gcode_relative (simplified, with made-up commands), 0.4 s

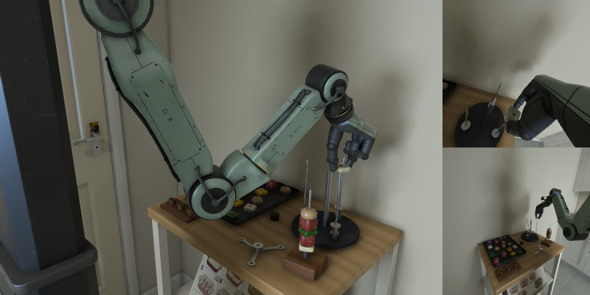R 583 -180 240, 5 15 -99, 95 -30 0, 18, tips 20 29 149, 20 80 150, 8 52 80, -13 50 71. Base. Camera -253 -614 584, 65 69 -32, 73 -69 -1

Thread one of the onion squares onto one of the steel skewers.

G91 G1 X-0.2 Y-0.1 Z-40.8 A2.7 B-0.7 C-0.4 S3.3
